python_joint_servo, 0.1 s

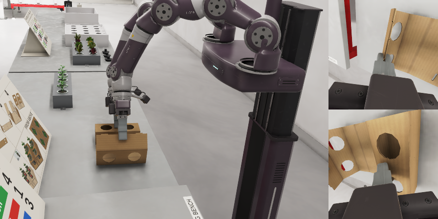R joints 4 67 37 56 61 41 -59, 472 -85 72, -1 58 -81, 1 -81 -58, 0. L joints -25 63 26 65 -37 45 55, 469 104 121, 0 46 -89, 0 -89 -46, 2. Torso joints 884. Base. Camera 571 1201 704, -20 -90 -39, -98 19 7
right.servo_j([0.061, 1.165, 0.651, 0.984, 1.070, 0.719, -1.035])
right.gripper.move(0.000)
left.servo_j([-0.430, 1.099, 0.454, 1.136, -0.639, 0.777, 0.965])
left.gripper.move(0.002)
torso.move(0.884)
base.move(0.000, 0.000, 0.000)

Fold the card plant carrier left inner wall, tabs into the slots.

right.servo_j([0.057, 1.179, 0.649, 0.976, 1.068, 0.713, -1.032])
left.servo_j([-0.454, 1.061, 0.443, 1.156, -0.598, 0.790, 0.938])
left.gripper.move(0.000)
